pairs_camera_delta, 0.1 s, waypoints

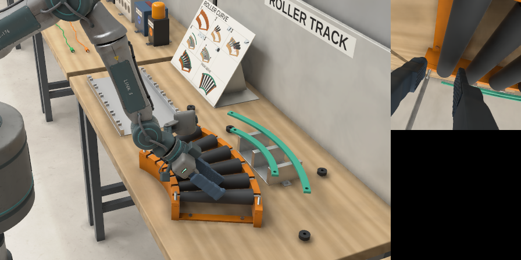R 60 138 1488, 74 54 40, -8 -52 85, 48. Base. Camera 1838, 3 -85 -52

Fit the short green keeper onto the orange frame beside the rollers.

position x=+1 y=-39 z=-24 rotation rx=-0.1 ry=+0.0 rz=-0.1
